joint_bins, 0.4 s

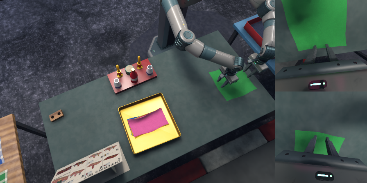R joints 87 17 -101 64 -87 79 -41, 742 -112 39, -1 0 -100, -100 4 1, 40. L joints 79 14 -82 58 78 -89 -49, 758 102 40, 0 0 -100, -100 4 0, 40. Torso joints 679. Base. Camera 1049 -852 1274, -38 13 -92, 42 91 -4

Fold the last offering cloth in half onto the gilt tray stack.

125 128 128 126 127 125 128 80 127 127 123 125 130 133 127 80 128 128 128 128
